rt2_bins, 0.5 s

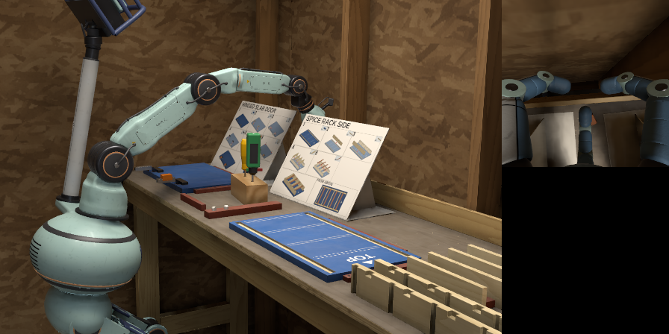R 761 -4 154, 57 0 -82, -48 -81 -33, 41, tips 0 -28 133, 24 15 133, -25 14 133. Base. Camera -642 -2076 548, 46 87 -19, 88 -47 0

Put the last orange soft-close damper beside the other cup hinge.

0 100 128 91 124 142 128 181 128 128 128 128 128 128 128 128 128 128 128 128
